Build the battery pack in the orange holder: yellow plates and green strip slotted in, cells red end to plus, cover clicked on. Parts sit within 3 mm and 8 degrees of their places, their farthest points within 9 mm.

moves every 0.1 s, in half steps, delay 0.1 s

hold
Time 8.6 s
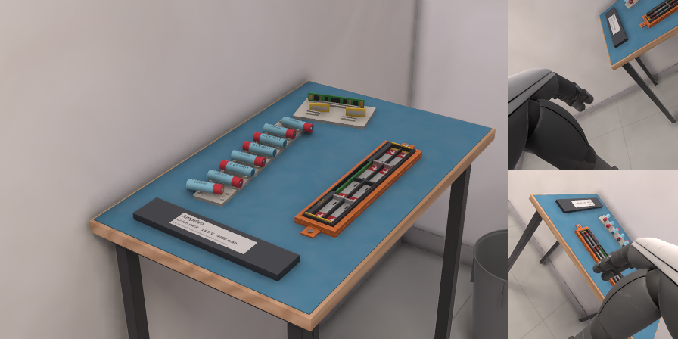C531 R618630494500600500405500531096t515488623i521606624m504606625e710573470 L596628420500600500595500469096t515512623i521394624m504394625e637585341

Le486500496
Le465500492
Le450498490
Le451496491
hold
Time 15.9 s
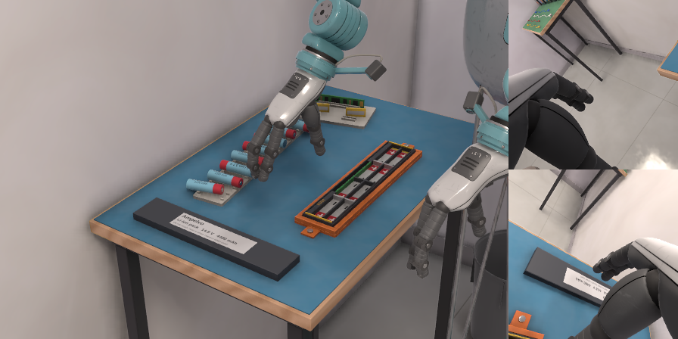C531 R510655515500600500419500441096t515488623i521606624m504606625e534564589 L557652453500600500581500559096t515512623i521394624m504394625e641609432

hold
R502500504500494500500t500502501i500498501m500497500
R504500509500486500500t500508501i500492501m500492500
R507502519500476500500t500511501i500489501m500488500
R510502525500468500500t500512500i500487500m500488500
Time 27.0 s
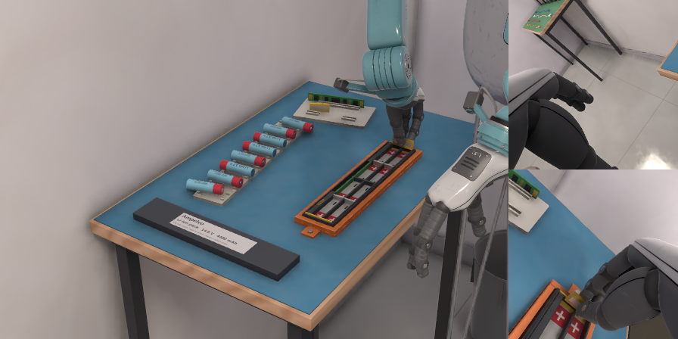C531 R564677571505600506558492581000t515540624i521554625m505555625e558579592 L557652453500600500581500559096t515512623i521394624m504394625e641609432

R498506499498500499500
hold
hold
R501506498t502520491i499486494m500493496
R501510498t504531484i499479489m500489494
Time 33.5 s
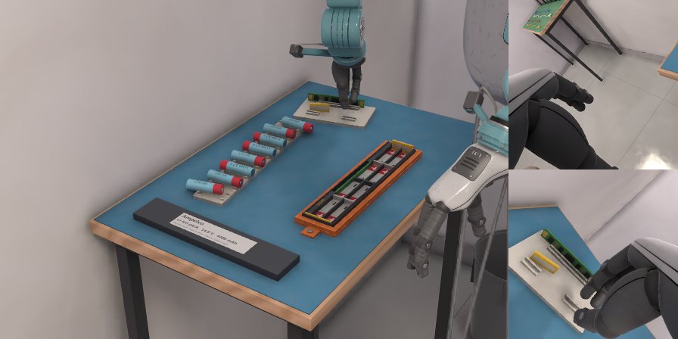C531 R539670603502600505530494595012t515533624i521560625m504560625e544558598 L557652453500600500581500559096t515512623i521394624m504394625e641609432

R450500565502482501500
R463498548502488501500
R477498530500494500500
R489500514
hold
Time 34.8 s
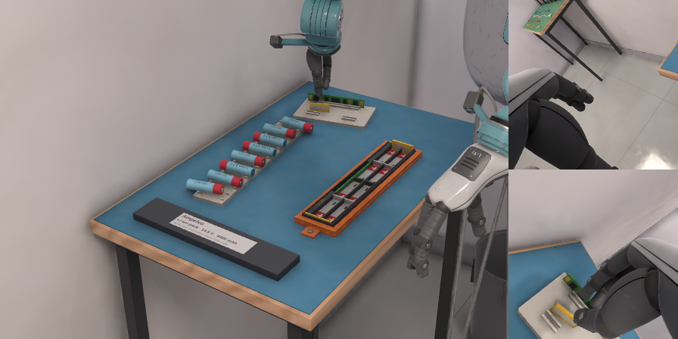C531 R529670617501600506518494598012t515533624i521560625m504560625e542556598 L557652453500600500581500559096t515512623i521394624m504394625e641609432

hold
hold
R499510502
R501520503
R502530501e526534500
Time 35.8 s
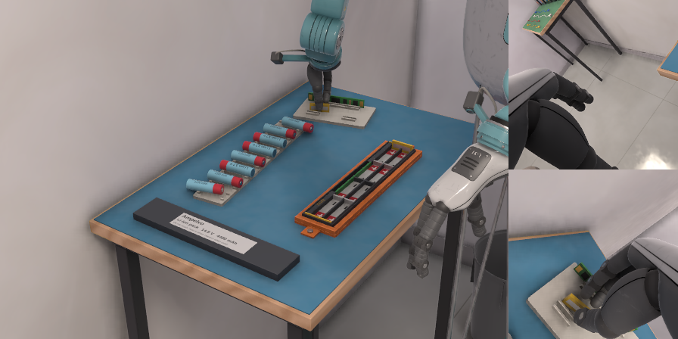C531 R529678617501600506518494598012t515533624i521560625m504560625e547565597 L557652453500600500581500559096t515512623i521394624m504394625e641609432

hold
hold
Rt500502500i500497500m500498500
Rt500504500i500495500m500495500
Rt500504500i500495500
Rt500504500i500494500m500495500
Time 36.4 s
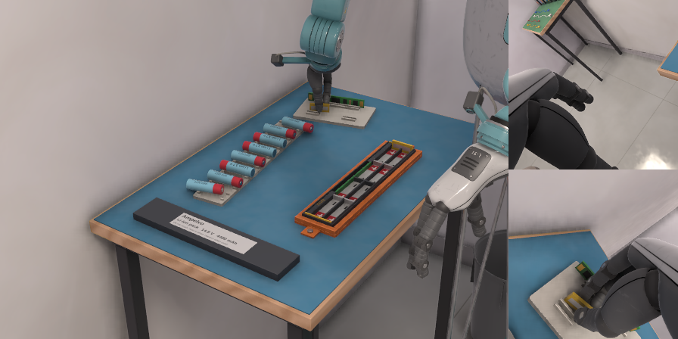C531 R529679617501600506518494598007t515535624i521557626m504557625e548566597 L557652453500600500581500559096t515512623i521394624m504394625e641609432

Rt500504500i500494500m500495500
Rt500502500m500495500
Rt501503498i500497498m501500499
Rt501508497i500496497m501500498
Rt501510496i500496497
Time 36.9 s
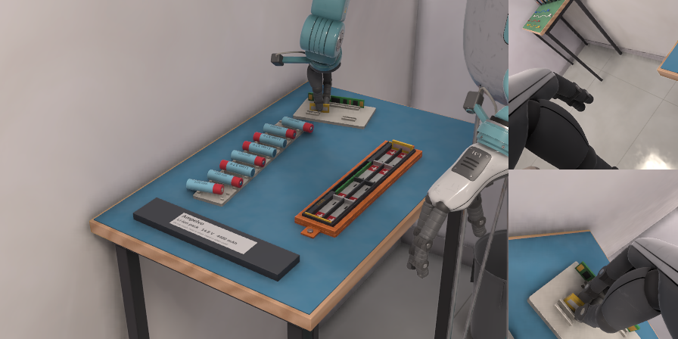C531 R529679617501600506518494598001t515537624i521552626m504553625e548566597 L557652453500600500581500559096t515512623i521394624m504394625e641609432

Rt501509497m500498499
Rt501508498i499495498
Rt501507498m500497499
hold
R500498500t501509497i500493498m500496499
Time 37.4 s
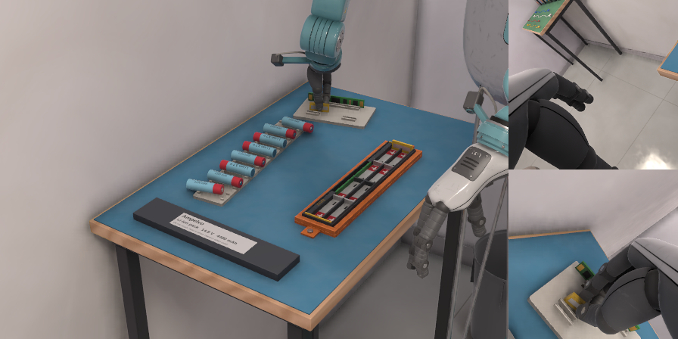C531 R529679617501600506518494598000t515538624i521553625m504554625e548566597 L557652453500600500581500559096t515512623i521394624m504394625e641609432

R500488500t502515495i500489496m500495498
R500474500t502516494m500494497
R499464494t502517494i499489495
R497462486
R497474463500504500500
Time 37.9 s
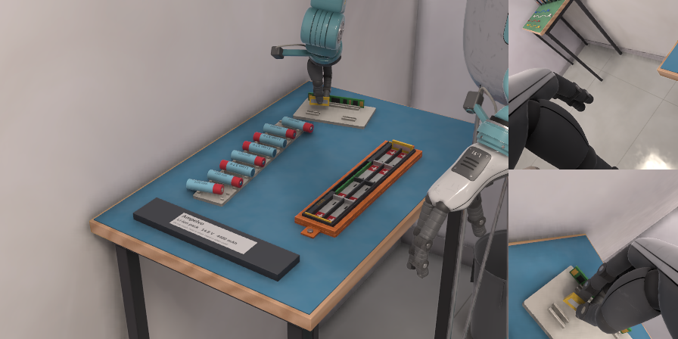C531 R529673616501600506518494598000t515539624i522552625m504554625e544558598 L557652454500600500581500559096t515512623i521394624m504394625e641609432

R496490439500508500500
R493498416500510500500
R493500401498512499500
R494502395498514499500
R494502393501516498500
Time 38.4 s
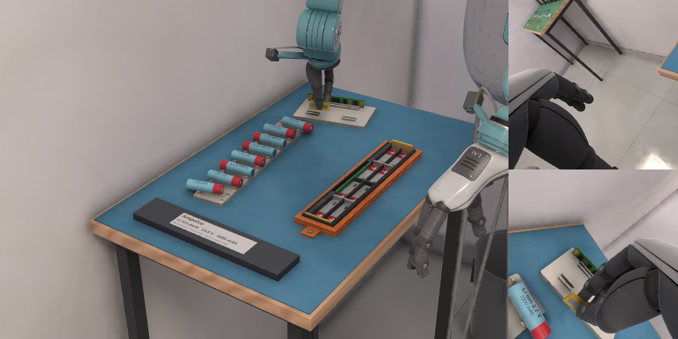C531 R528671596502600506526494596000t515539624i522553625m504554625e544564595 L557652453500600500581500559096t515512623i521394624m504394625e641609432

R494500393501516498500
R494500393500516500500
R493502394500516500500
R493502394500516500500
R493500394500516500500e484552438
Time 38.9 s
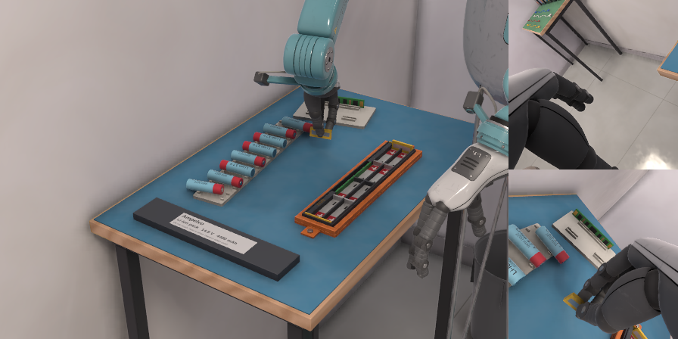C531 R526671567503600506540493591000t515539624i522553625m504554625e544581584 L557652454500600500581500559096t515512623i521394624m504394625e641609432

R493500394501516498500e468538433
R493500394501516498500e460530428
R493502394500516500500e462526425
R493504394498516499500e462522420
R492508396498514499500e470522416
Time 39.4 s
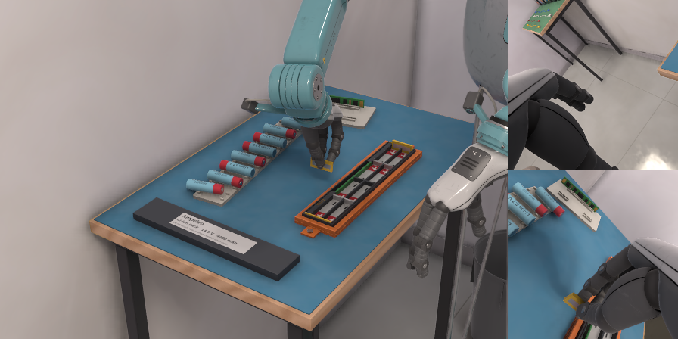C531 R524671538505600506554492584000t515539624i522553625m504554625e535589564 L557652453500600500581500559096t515512623i521394624m504394625e641609432

R493510401500512500500e475518414
R495510412500510500500e481514420
R496508434500508500500e489510442
R496506460
R499502483
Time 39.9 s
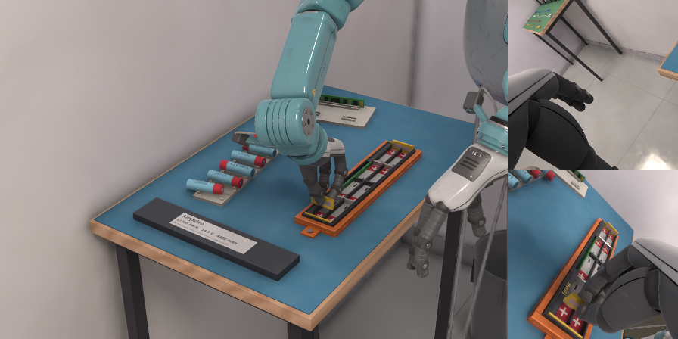C531 R523673517506600506561492579000t515539624i522553625m504554625e531593548 L557652453500600500581500559096t515512623i521394624m504394625e641609432

hold
hold
hold
R500500500
R500502500
R499504502500502500500
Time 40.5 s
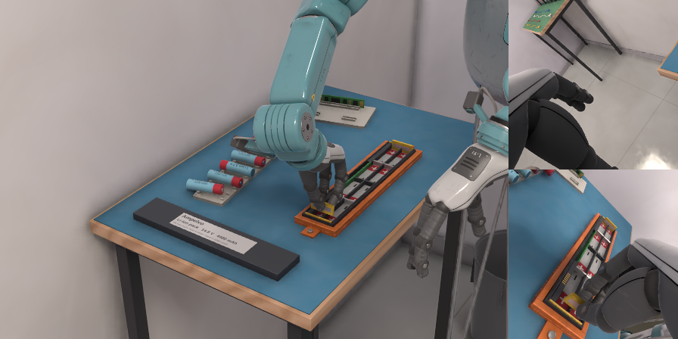C531 R523673515506600506561492579000t515539624i522553625m504554625e530593545 L557652453500600500581500559096t515512623i521394624m504394625e641609432

R499506502
R499510502
R500510500
R500510500t503517494m501493497
R500508500498500499500
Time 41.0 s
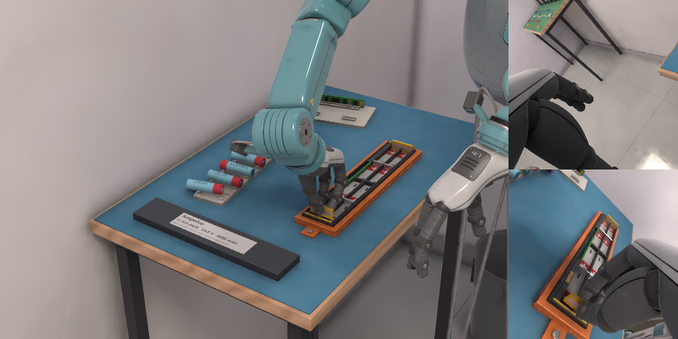C531 R522676515506600506562492578000t515539624i522553625m504554625e531594544 L557652453500600500581500559096t515512623i521394624m504394625e641609432

R501504498497500498500
R501504498496500495500
R500508500
R499508502499500497500
hold
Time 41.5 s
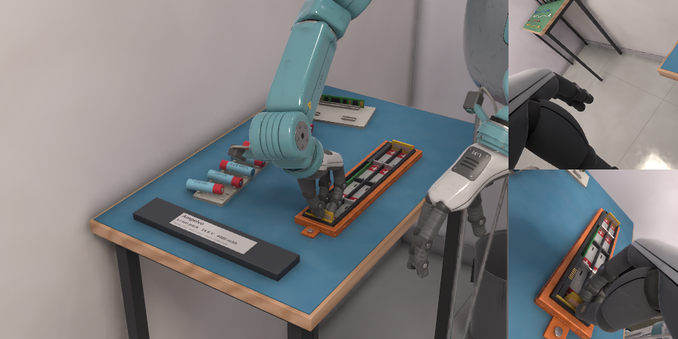C531 R522677515509600504562492578000t516539624i522553625m504554625e531594544 L557652453500600500581500559096t515512623i521394624m504394625e641609432

hold
R500506500t503521491i498486494m500492496
R500510500t505531483i497479489m501488493
R500512500t505534481i497477488m501487493
R500514500500498500500t505534481i497476487
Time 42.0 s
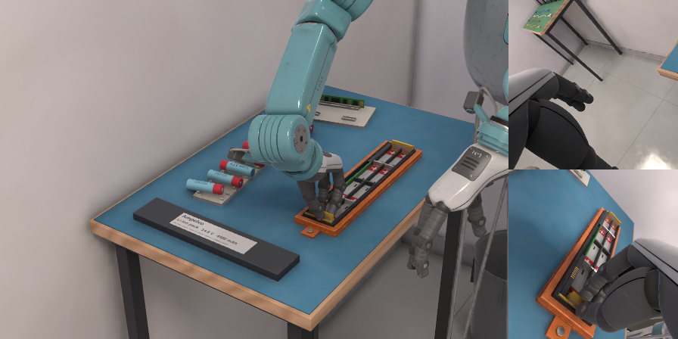C531 R522678515509600504562491578000t516540623i522553625m506553625e531594543 L557652453500600500581500559096t515512623i521394624m504394625e641609432

R498518499501498498500
R499522497i498476488
R499526497500500500500
R501528498
R501530498
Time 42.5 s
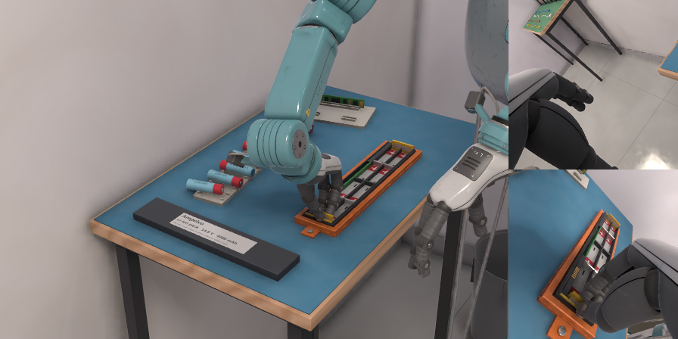C531 R522678515510599506561489578000t516540623i521553625m506553625e531594540 L558652453500600500581500559096t515512623i521394624m504394625e641609432

hold
hold
R500514500t503526487i498481491m499490495
R502502501t501509497i499493498m499497499
R502500501t500499500i499500500m500501500
R502500501t500499500i499501500
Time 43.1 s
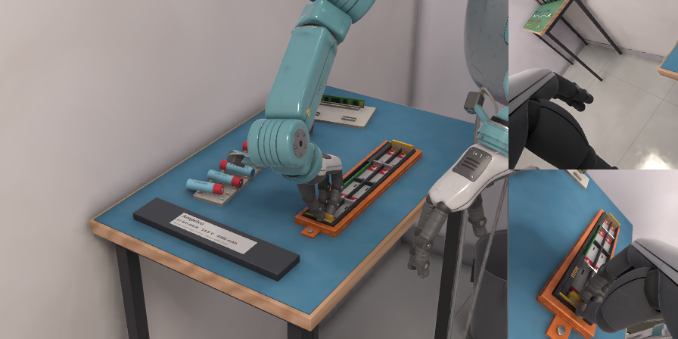C531 R522678515510599505561489579000t516539624i522553625m506554625e531594541 L557652453500600500581500559096t515512623i521394624m504394625e641609432

Rt500499499i500502499m501502499
Rt500499499i500503499m501502499
Rt500497500i500506500m500504500
Rt500496500m499504500
Rt500497501m498503501
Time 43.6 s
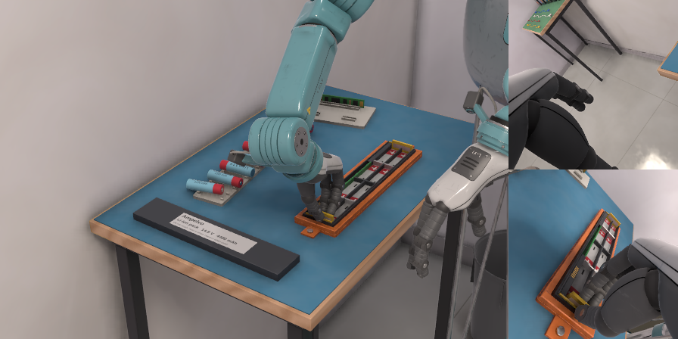C531 R523678515510599505561490579007t516535623i521558625m507558625e531594542 L557652453500600500581500559096t515512623i521394624m504394625e641609432

R500498500
R500488500m498501501
R499476502m499501500
R500466512500498500500
R503462525
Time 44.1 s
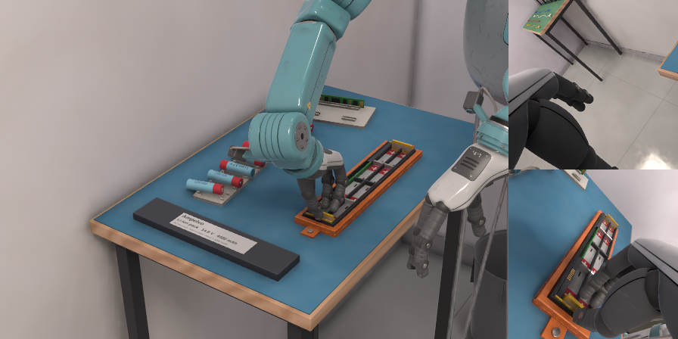C531 R523676515510599505561490579012t516533624i521560625m504560626e530593544 L557652453500600500581500559096t515512623i521394624m504394625e641609432

R508474552500498500500e489474556
R511492577500496500500e493470569
R514500596500494500500
R516500607500492500500
R516500611501492503500
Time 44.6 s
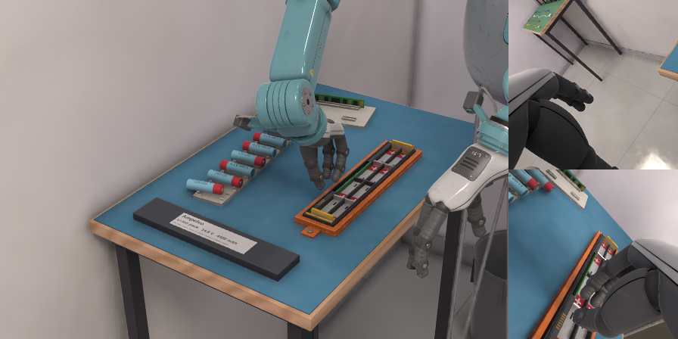C531 R525670534509599505558491581012t516533624i521560625m504561625e529585565 L557652454500600500581500559096t515512623i521394624m504394625e641609432

R517500614501492503500
R517500614499492502500
R516500611500492500500
R516500611500492500500
R516500611499490502500
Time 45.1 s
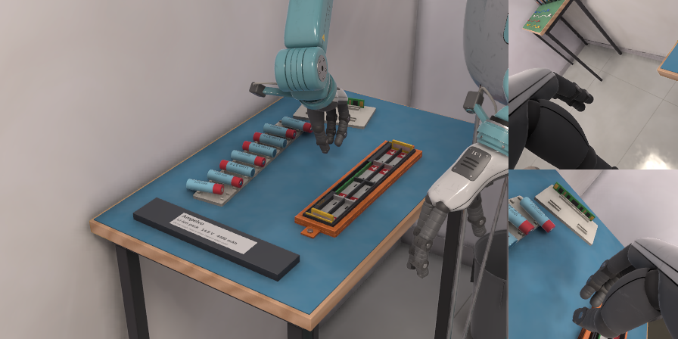C531 R529670564507600505551492585012t516533624i521560625m504561625e532571583 L557652454500600500581500559096t515512623i521394624m504394625e641609432

R515500613501490503500
R515500613501492503500
R518500612499492502500
R516500611499492502500
R516500611501492503500
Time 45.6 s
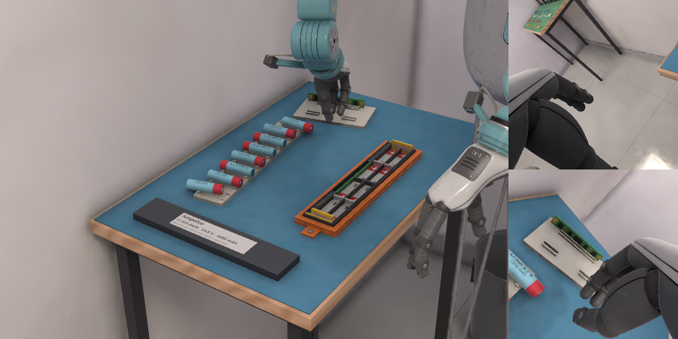C531 R534670594504600505544494589012t516533624i521560625m504561625e534558592 L557652453500600500581500559096t515512623i521394624m504394625e641609432

R516498611501492503500
R515498606500492500500
R513500593500494500500
R510500567
R506498544
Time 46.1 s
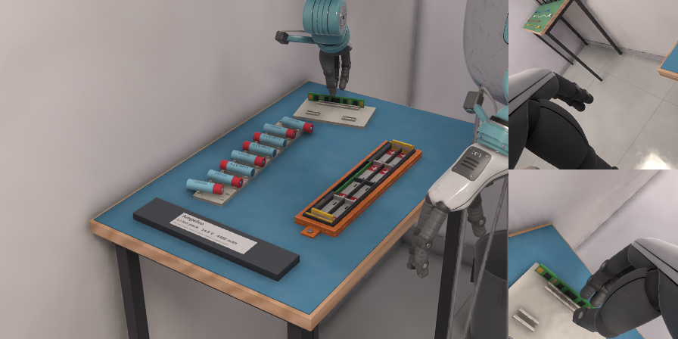C531 R538670621503600505538494592012t516533624i521560625m504561625e535554595 L557652454500600500581500559096t515512623i521394624m504394625e641609432

R503500521502498501500
R501500506
R501500498500500500500
R498500499
hold
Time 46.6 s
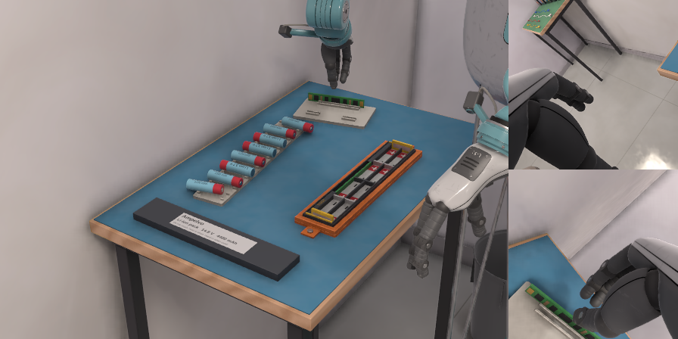C531 R538670625502600505538494592012t516533624i521560625m504561625e536553595 L557652453500600500581500559096t515512623i521394624m504394625e641609432

hold
R500510500
R500520500
R498530499
R497532501
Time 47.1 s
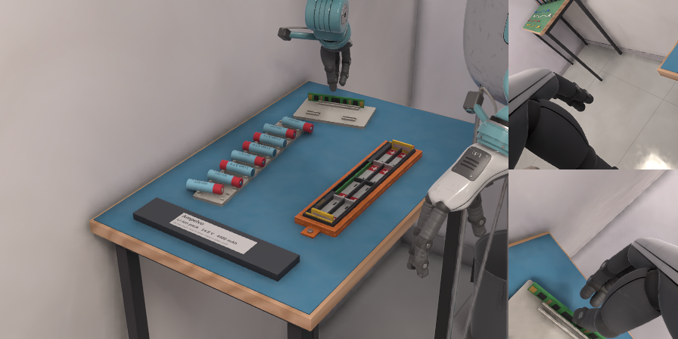C531 R538672625502600505538494592012t516533624i521560625m504561625e536556595 L557652453500600500581500559096t515512623i521394624m504394625e641609432

R500526500
R500516500
R500510500
R500508500
hold
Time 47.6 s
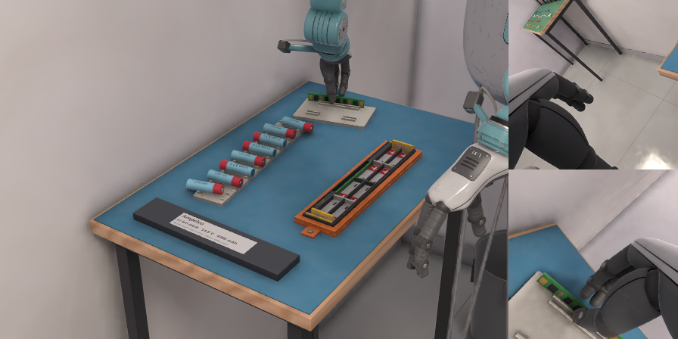C531 R538679625503600505538494592012t516533624i521560625m504561625e539562594 L557652453500600500581500559096t515512623i521394624m504394625e641609432

hold
Rt500503500i500497500m500497500
R500500500t500505500i500495500m500495500
Ri500495500m500495500
Rt499505500i500494500m500495500
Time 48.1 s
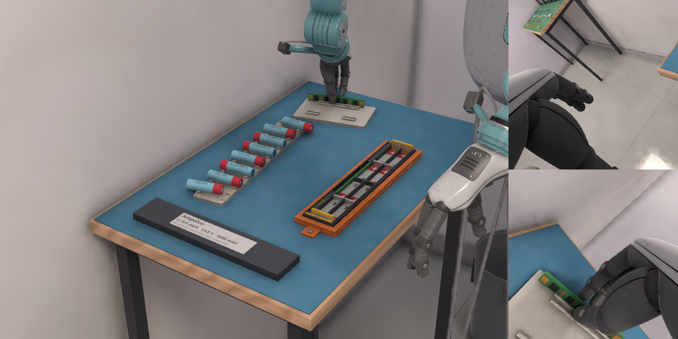C531 R538679626502600505538494592005t516537624i521556626m504557626e539562593 L557652453500600500581500559096t515512623i521394624m504394625e641609432

Rt499504500i500494500m500495500
Rt500501499i500498499m500499499
Rt501505498i500497498m500499499
Rt501509496i500495497m500498498
Rt501510497
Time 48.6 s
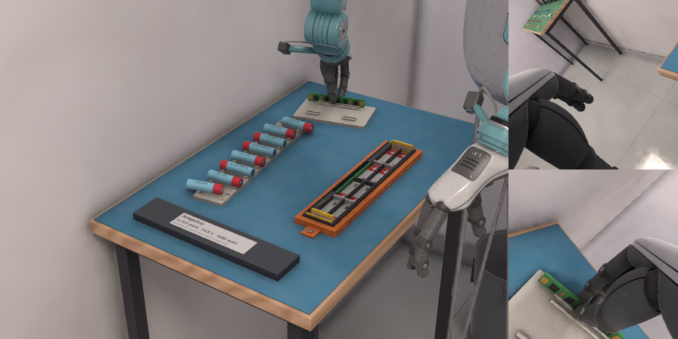C531 R538679626502600505538494592001t515538624i521554625m504555625e539562593 L557652454500600500581500559096t515512623i521394624m504394625e641609432

Ri499494498
Rm500497499
hold
hold
R500488500
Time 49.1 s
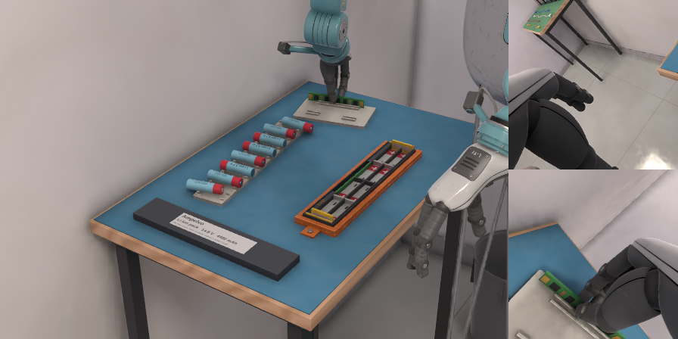C531 R538679626502600505538494592000t515539624i521554626m504554625e539562593 L557652454500600500581500559096t515512623i521394624m504394625e641609432

R500474500
R499462497500502500500
R501460491500506500500
R501474479500518500500
R499490467498528499500
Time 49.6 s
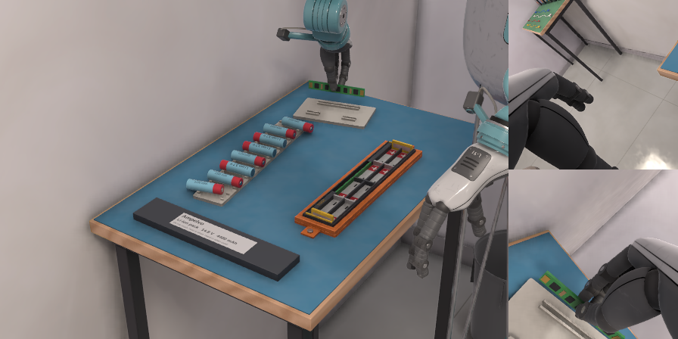C531 R538671623502600505544494590000t515539624i521554626m504554625e536554595 L557652453500600500581500559096t515512623i521394624m504394625e641609432

R499498452498536499500
R499500445500538500500
R500502439498540499500
R500500439498540499500
R500500439498538499500
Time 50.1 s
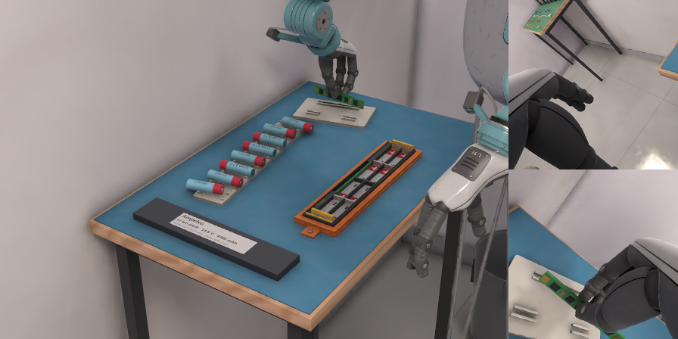C531 R538670609504600503572495569000t515539624i521554626m504554625e534555593 L557652453500600500581500559096t515512623i521394624m504394625e641609432

R502500440498538499500
R502500440498540499500
R499500441500540500500
R499502441500540500500
R502500440498540499500
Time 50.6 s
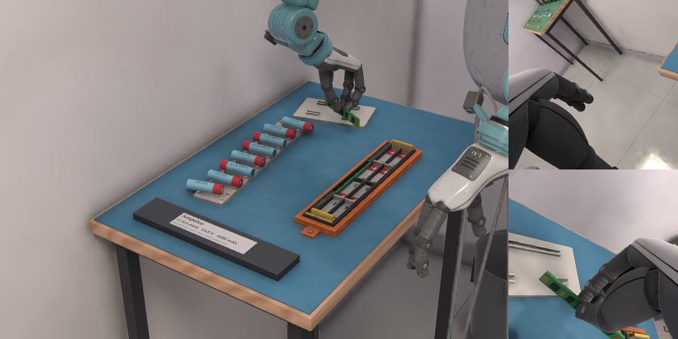C531 R538671592505600501592495539000t515539624i521554626m504554625e534558592 L557652453500600500581500559096t515512623i521394624m504394625e641609432

R500500439498538499500
R500500439498538499500
R501500442499540502500
R501500442499540502500
R501500442498538499500
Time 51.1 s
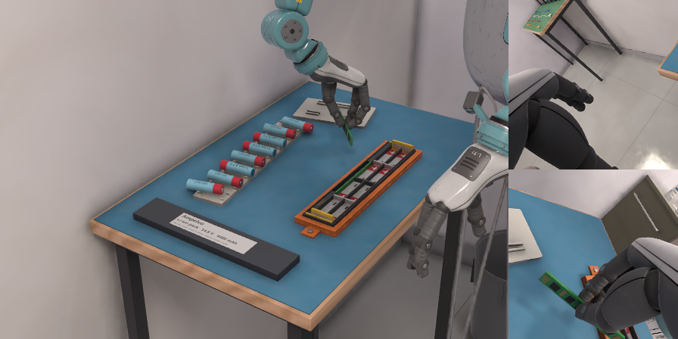C531 R538670576505600498600495503000t515539624i521554626m504554625e533560591 L557652453500600500581500559096t515512623i521394624m504394625e641609432

R500500439498538499500
R500500439499540502500
R502502440499540502500
R501504442498540499500
R501508442498538499500
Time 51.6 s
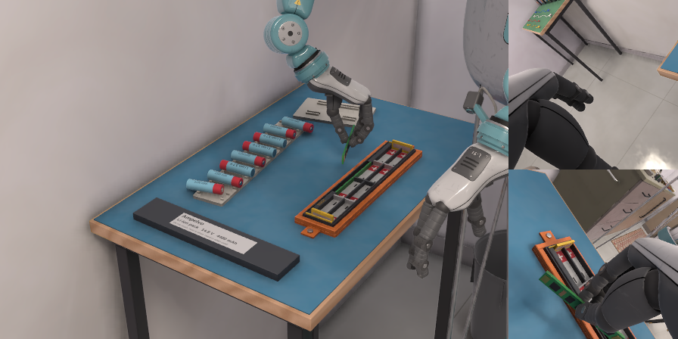C531 R538671559504600496594495466000t515539624i521554626m504554625e534562590 L557652453500600500581500559096t515512623i521394624m504394625e641609432

R501510444499538502500
R501510449499538502500
R502508463500530500500
R499506478500520500500
R499504490
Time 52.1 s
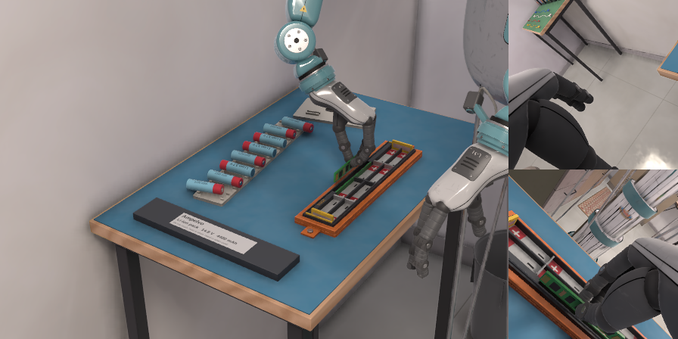C531 R538673548502600495580496440000t515539624i521554626m504554625e536565590 L557652453500600500581500559096t515512623i521394624m504394625e641609432

hold
hold
hold
R502502501498498499500
R502504501497496498500
R500508500497496498500
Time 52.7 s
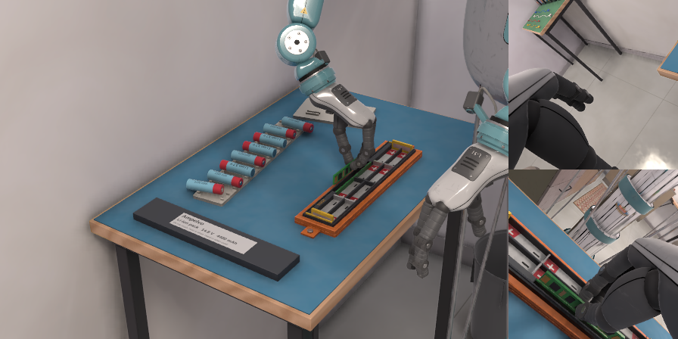C531 R538674548502600494580495440000t515539624i521554626m504554625e536565590 L557652453500600500581500559096t515512623i521394624m504394625e641609432

R498512499
R500512500
R500510500
hold
R500502500
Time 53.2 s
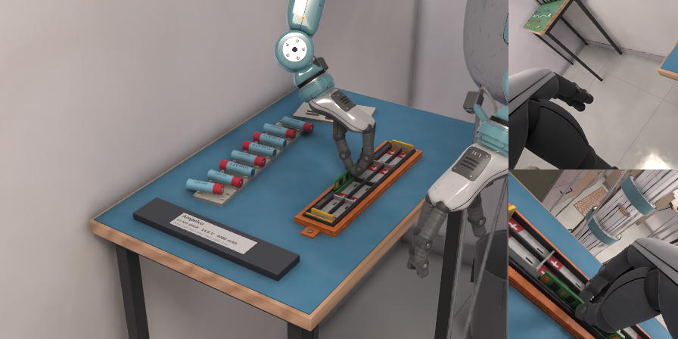C531 R538676548503600493581493442000t515539624i521554626m504554625e537569589 L557652453500600500581500559096t515512623i521394624m504394625e641609432

hold
hold
R502500501501500498500t502517494i499488495m500494497
R501500503502500497500t504528486i499480490m501490495
R499504502502500497500t505535481i498476487m501488493
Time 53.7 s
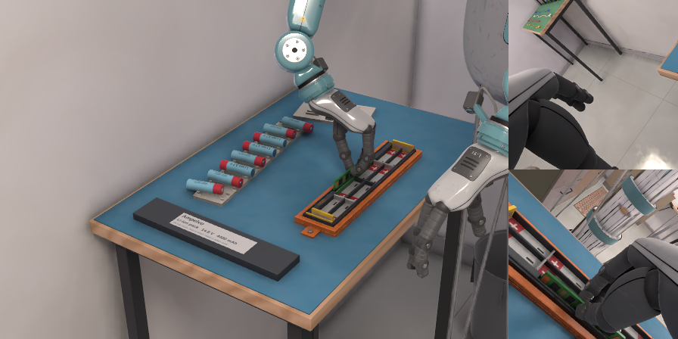C531 R538676548504600494581493442000t515540624i520553625m504554625e537569588 L557652453500600500581500559096t515512623i521394624m504394625e641609432

R500508500504500498500i499476487
R500512500504500498500i499475487
R500514500504500498500m500488494
R497516501
R497516501
